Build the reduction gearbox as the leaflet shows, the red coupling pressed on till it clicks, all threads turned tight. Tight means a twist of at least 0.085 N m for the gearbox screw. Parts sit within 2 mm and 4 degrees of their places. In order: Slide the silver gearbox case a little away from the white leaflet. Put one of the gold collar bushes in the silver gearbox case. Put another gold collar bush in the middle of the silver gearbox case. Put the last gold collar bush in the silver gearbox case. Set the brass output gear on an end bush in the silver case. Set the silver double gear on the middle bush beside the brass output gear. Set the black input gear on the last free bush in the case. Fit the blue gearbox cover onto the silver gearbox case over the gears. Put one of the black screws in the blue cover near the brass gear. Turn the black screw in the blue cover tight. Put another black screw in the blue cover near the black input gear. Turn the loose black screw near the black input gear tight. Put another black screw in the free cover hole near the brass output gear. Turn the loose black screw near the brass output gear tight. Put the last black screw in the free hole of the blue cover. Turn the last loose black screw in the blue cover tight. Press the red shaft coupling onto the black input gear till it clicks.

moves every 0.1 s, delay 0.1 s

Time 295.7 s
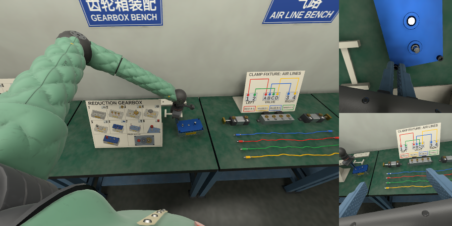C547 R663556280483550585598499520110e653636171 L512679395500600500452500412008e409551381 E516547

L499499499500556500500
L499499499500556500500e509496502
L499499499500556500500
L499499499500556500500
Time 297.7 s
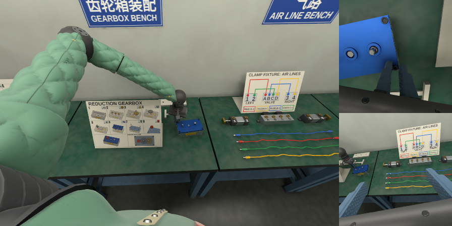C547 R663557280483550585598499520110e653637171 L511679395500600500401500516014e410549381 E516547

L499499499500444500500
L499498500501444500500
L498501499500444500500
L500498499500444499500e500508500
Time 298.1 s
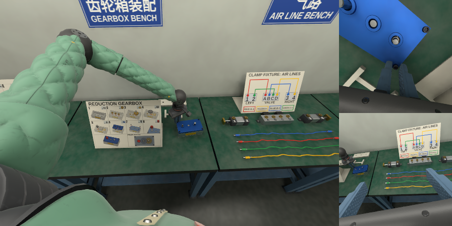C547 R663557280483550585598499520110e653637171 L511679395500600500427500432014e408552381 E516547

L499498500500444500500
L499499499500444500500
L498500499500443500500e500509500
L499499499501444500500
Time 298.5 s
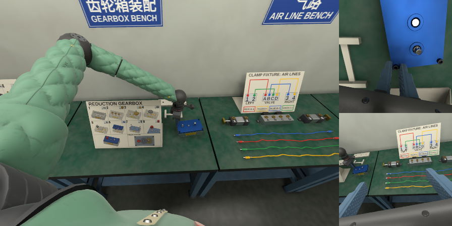C547 R663557280483550585598499520110e653637171 L512679395500600500500500400014e407555380 E516547

L499498500501445500500
L499498499500443499500e498511499
L499499499500444499500
L499499499500444500500
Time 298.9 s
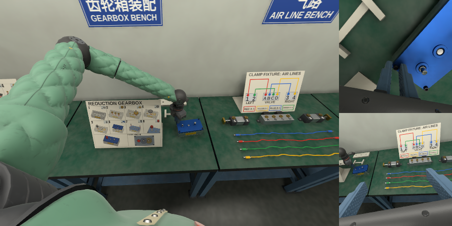C547 R663557280483550585598499520110e653636171 L512679395500600500573500431014e404557379 E516547

L499499500500444500500e499512499
L499499500500443500500e501508500
L499499499500445500500
L499499499500444500500
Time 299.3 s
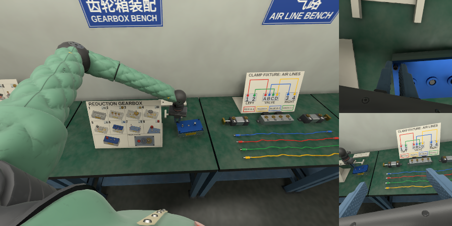C547 R663557280483550585598499520110e653637171 L512679395500600500600500495014e403560379 E516547

L499498499500443500500e497512498
L498499499500444500500e500509499
L499499499500444500500
L499499499500444500500e501512499
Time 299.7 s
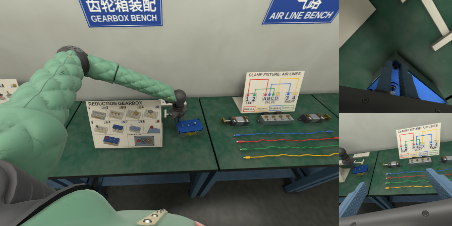C547 R663557280483550585598499520110e653637171 L511679395500600500565500576014e401565378 E516547

L499499499500456500500
L499499500500478500500
L499499500500493499500
hold
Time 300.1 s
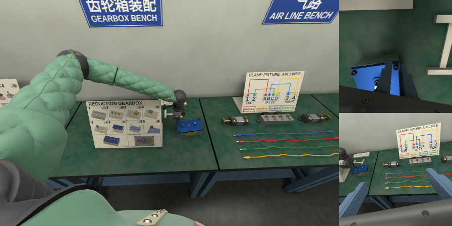C547 R663557280483550585598499520110e653637171 L512679395500600500521500598014e400567377 E516547

hold
L499498499501500500486
hold
hold
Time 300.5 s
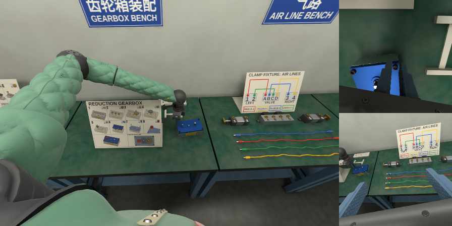C547 R663557280483550585598499520110e653637171 L512679395500600501520499598009e400567377 E516547

hold
L499499499500513500500
L499499499500534500500e508495503
L499499499500550500500
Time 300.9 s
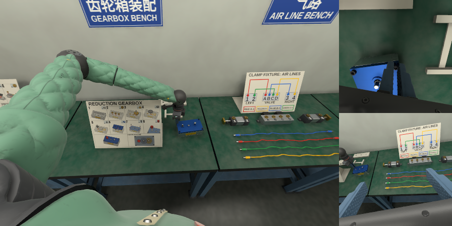C547 R663557280483550585598499520110e653637171 L512679395500600501532499595009e400566377 E516547

L499499499500556500500e511493504
L499499499500557500500
L499499499500556500500e511492504
L499499499500556500500
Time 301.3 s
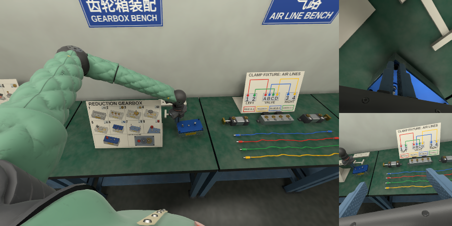C547 R663557280483550585598499520110e653637171 L512679395500600500590500544009e402562378 E516547

L499499499500557500500
L499499499501557500500e509493503
L499499499501555500500
L499499499500556500500e509492503
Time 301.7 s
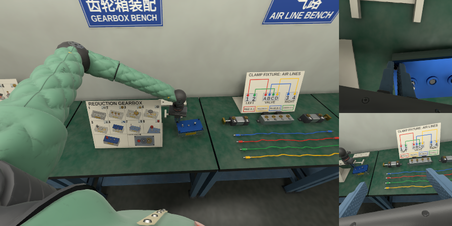C547 R663557280483550585598499520110e653637171 L512679395500600500597500475009e404559379 E516547

L499499499500557500500
L499499499500556500500e510493503
L499499499500556500500
L499499499500556500500
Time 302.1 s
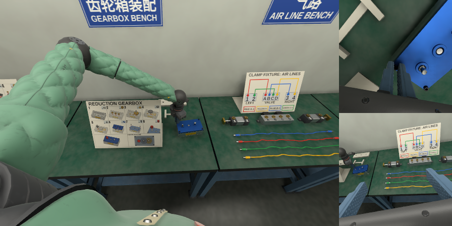C547 R663557280483550585598499520110e653637171 L512679395500600500539500408009e406555380 E516547

L499499499500557500500e508497502
Re503498501 L499499499500556500500
L499499499500557500500e511493503
L499499499500556500500
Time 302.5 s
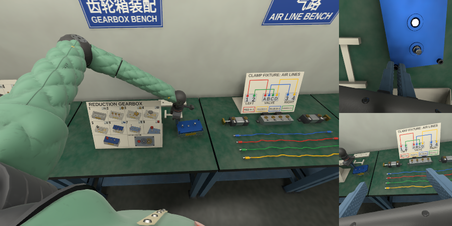C547 R663557280483550585598499520110e653637171 L512679395500600500460500408009e408552381 E516547

L499499499500556500500
L499499499500556500500e509496502
L499499499500557500500
L499499499500557500500
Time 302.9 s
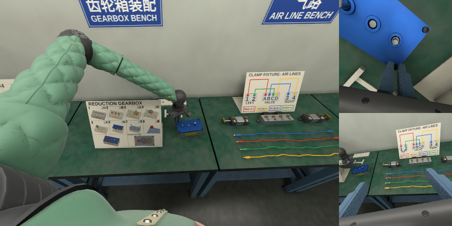C547 R663557280483550585598499520110e653637171 L512679395500600500406500465009e410549381 E516547

L499499499500557500500e509497502
L499499499500556500500
L499499499500549500500
L499499499500527500500
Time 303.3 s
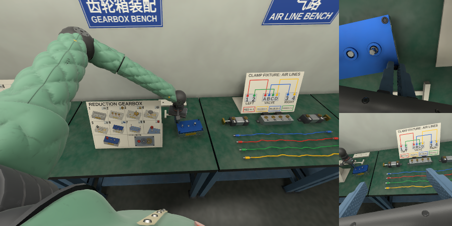C547 R663558280483550585598499520110e652638171 L512680395500600500410500544009e412549381 E516547

hold
hold
L499499499500500500510
L499499499500500500506
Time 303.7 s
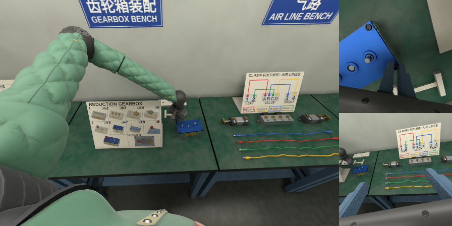C547 R663558280483550585598499520110e652637171 L512680395500600500418500557009e412548381 E516547

hold
hold
L498499500500498499500
Re502498501 L499499500500482499500e487527497
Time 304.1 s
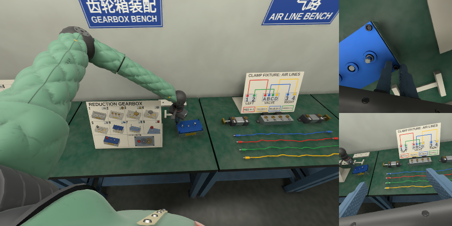C547 R663558280483550585598499520110e652637171 L512680395500600500418500557015e411549381 E516547

L499499499500461500500e478543494
L497500499500447500500
L498499500500444500500
L500498500500443500500
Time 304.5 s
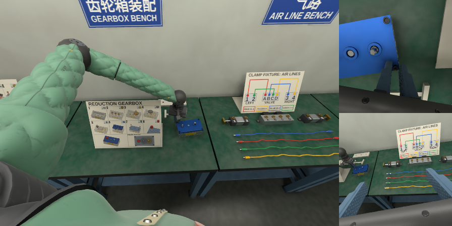C547 R663557280483550585598499520110e654636171 L512679395500600500400500504015e404559379 E516547

L499500499500441500500
L499498499501441500500
L498499499500441500500e498511498
L499499499500442499500
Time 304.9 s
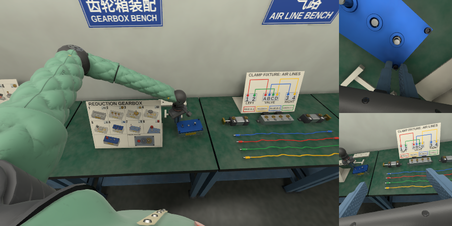C547 R663557280483550585598499520110e653637171 L511680395500600500431500428015e401565378 E516547

L499499500500443499500
L499500499500442500500e501512499
L499498500500442500500
L499498499500441500500
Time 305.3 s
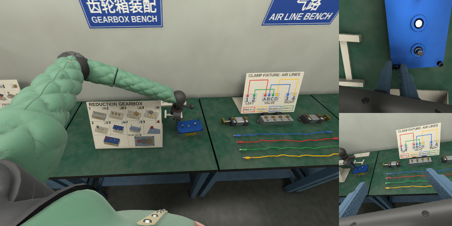C547 R663558280483550585598499520110e653637171 L512680395500600500506500400015e400569377 E516547

L498499498500441500500e498515497
L499499499501441500500
L499499499500442500500e501513498
L499499500500459500500
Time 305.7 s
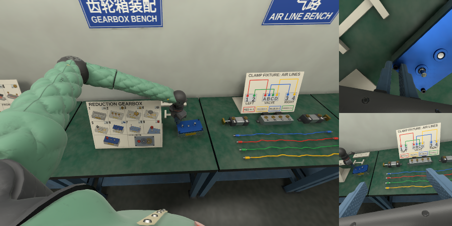C547 R663558280483550585598499520110e653637171 L511680395500600500572500431015e397573375 E516547

L500499500500481500500
L499499499
hold
hold
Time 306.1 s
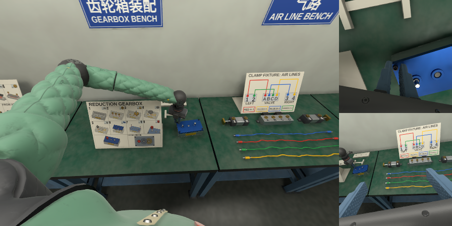C547 R663558280483550585598499520110e653637171 L512680395500600500592500461015e397575375 E516547

hold
L499499499500500500485
hold
hold
hold
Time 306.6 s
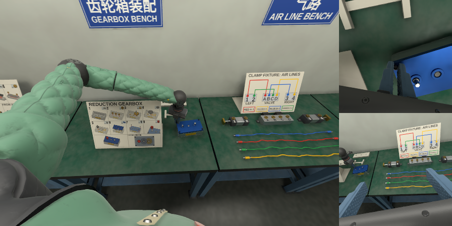C547 R663558280483550585598499520110e653637171 L512680395500600500592500461008e397575375 E516547

L499499499500507499500
L499499499500528499500
L499499499500547500500e507491504
L499499499501556500500
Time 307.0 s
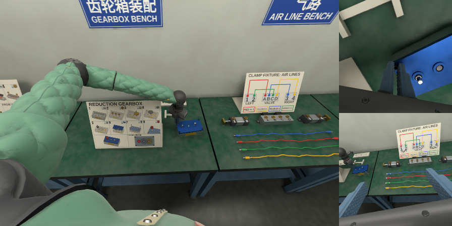C547 R663558280483550585598499520110e653637171 L512680395500600500573500431008e398574375 E516547

L499499499501557500500e510489505
L499499499500558500500
L499499499500559500500
L499499499500558500500e509492504
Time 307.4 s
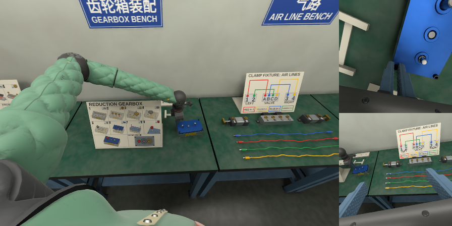C547 R663558280483550585598499520110e652638171 L512680395500600500500500400008e399569377 E516547

L499499499500559500500
L498499499500559500500e510491504
L498499500500559500500
L498499500500558500500e511492504
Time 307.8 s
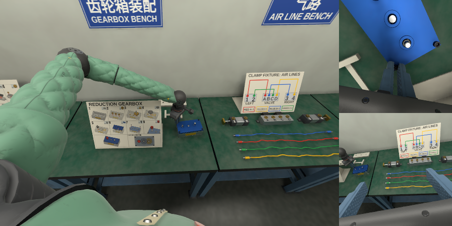C547 R663558280483550585598499520110e652638171 L511681395500600500426500433008e401565378 E516547

L499499500501558500500
L499499499501558500500e512492504
L499499499500559500500
L499499500500557500500
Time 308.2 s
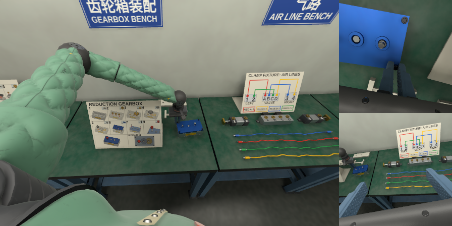C547 R663558280483550585598499520110e652637171 L512680395500600500401500510008e404560379 E516547

L499499500500551500500e510495503
L499499499500530500500
hold
L499499499500502500500
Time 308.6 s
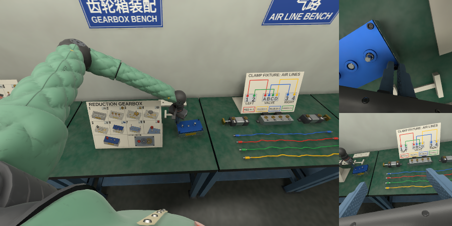C547 R663558280483550585598499520110e652637171 L511680395500600500416500554008e405558380 E516547

hold
L499499499500501500516
hold
hold
hold
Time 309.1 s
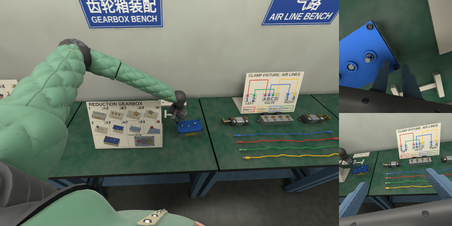C547 R663558280483550585598499520110e652637171 L512680395500600500417500555024e405558380 E516547

L499497500
L499490500
L500481500
L503469500
L504459501
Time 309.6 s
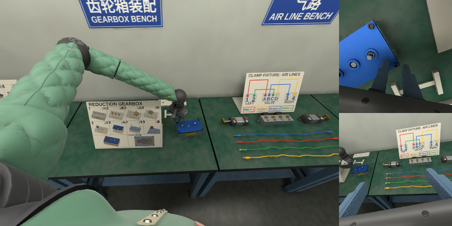C547 R663558280483550585598499520110e652637171 L512676395500600500417500555024e404554379 E516547

L503450502e497475499
L498446505e492471497
L491444507e488472495
L483447509500500500500e481473492
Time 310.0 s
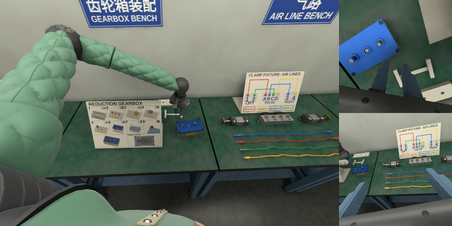C547 R663557280483550585598499520110e653637171 L513654397500600500417500555024e399542378 E516547

L474449511
L468455511
L462457512
L459463511
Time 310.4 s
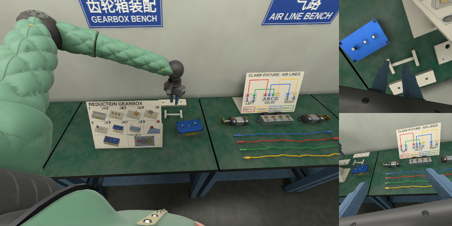C547 R663558280483550585598499520110e653637171 L504637401500600500417500555024e389535373 E516547

L453468511e464489480
L451474511500498500500e465491479
L449478511501493498500e460496475
L448482510501487497500e459502473
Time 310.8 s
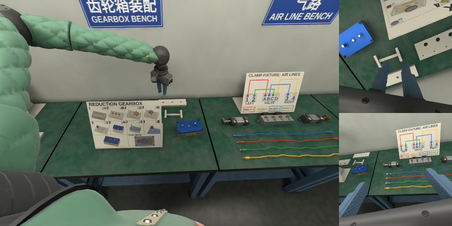C547 R663558280483550585598499520110e653638171 L483623406501600501415500553024e368530361 E516547

L446485510501479495500e456506469
L447488510502473494500e457509467
L445492511501469492500e457512464
L446496510500467491500e459515463
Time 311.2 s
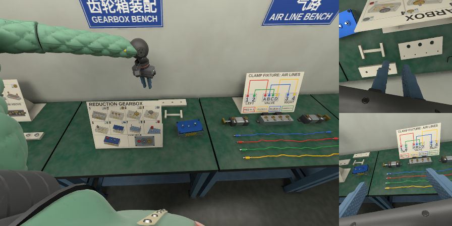C547 R664558280483550585598499520110e653638171 L465618410507600504405505529024e353532349 E516547

L446498510500467491500e464515464
L445501510499467490500e465516462
L446503510498467489500e469517463
L445506509497467489500e471519463
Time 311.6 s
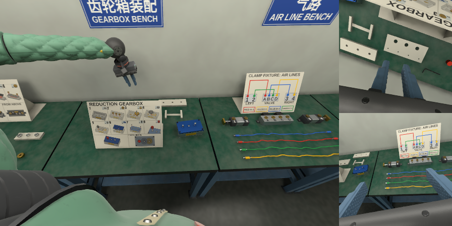C547 R664558280483550585598499520110e653638171 L440617415519598509405521477024e332540328 E516547

L447508508496468489500e477516467
L446510508495468488500
L447512508495468488500
L449514507494469488500
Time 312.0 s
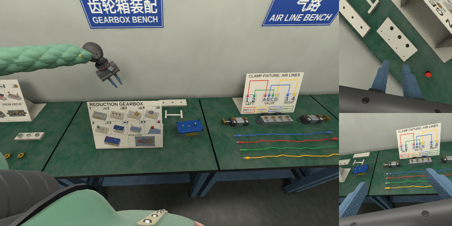C547 R664558280483550585598499520110e653638171 L420621419528595514426531440024e325546316 E516547

L450517506493470487500
L450520505492470487500
L452522503492470487500
L454526501491470486500
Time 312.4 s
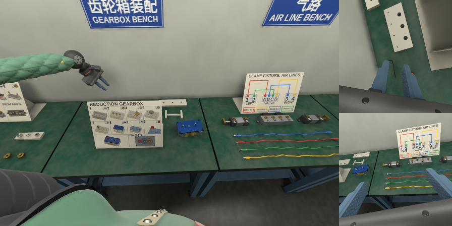C547 R664558280483550585598499520110e654638171 L397630422539590520471532410024e317552301 E516547

L458531499490471485500
L465535497489472485500
L472542495488473485500
L480547493489475486500
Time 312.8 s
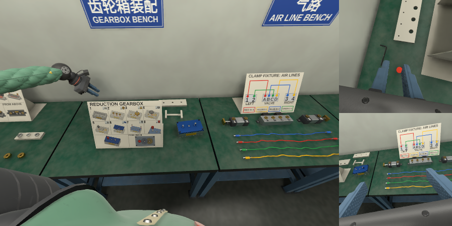C547 R664558281483550585598499520110e654638172 L380644422549584525517518403024e316555296 E516547

L490550493491479488500
L497549494493485491500
L502542496495491495500
L504529499498496498500
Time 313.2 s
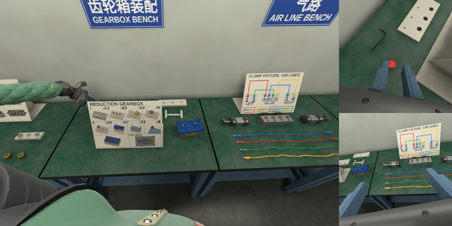C547 R664558281483550585598499520110e654638172 L376665420555579528544501410024e318557301 E516547

L503515499
hold
hold
hold
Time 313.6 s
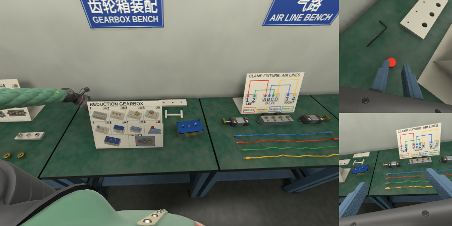C547 R664558280483550585598499520110e654638171 L377672420555578528546500411024e318557303 E516547

hold
hold
L502498499
L503497499
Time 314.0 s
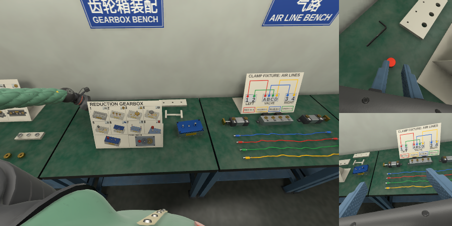C547 R664558280483550585598499520110e654638171 L377671420555578528546500411024e319557304 E516547

hold
hold
hold
Re507501502 L503504500500500500520e502508504
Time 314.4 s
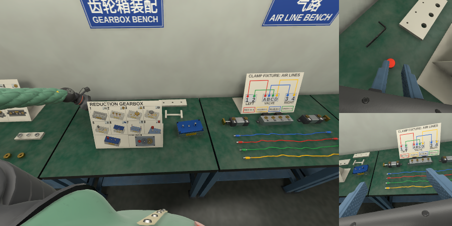C547 R664558280483550585598499520110e654638171 L377671420555579528546500411024e318557303 E516547

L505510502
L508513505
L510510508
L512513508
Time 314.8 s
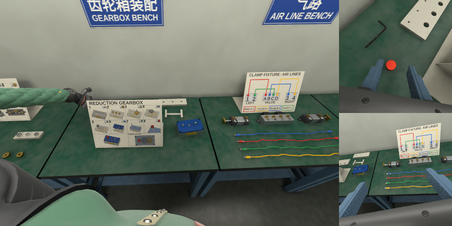C547 R664556281483550585598499520110e655636172 L380675422555578528546500411044e320558308 E516547

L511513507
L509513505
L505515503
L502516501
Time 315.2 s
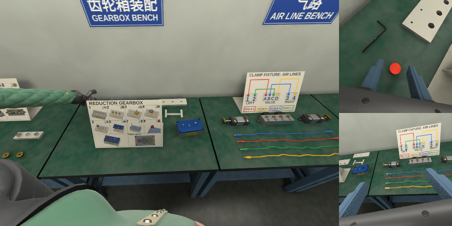C547 R664556280483550585598499520110e655636172 L383680425555579528546500411044e323560312 E516547

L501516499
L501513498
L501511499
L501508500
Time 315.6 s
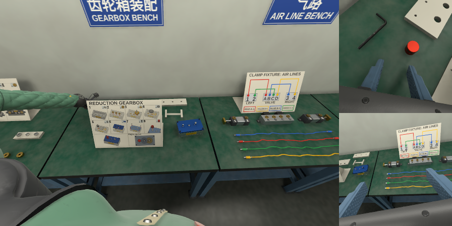C547 R664556280483550585598499520110e655636172 L384688425555578528546500411044e325563317 E516547

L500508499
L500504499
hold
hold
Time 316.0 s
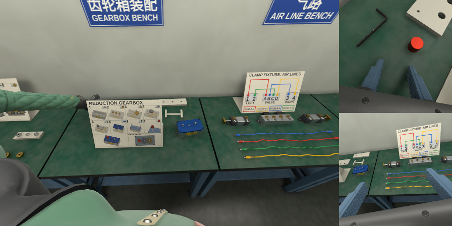C547 R664556280483550585598499520110e655636172 L384690425555579528546500411044e326564318 E516547

hold
hold
L500498498
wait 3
L506496492
L512495486
L518494486e500494501
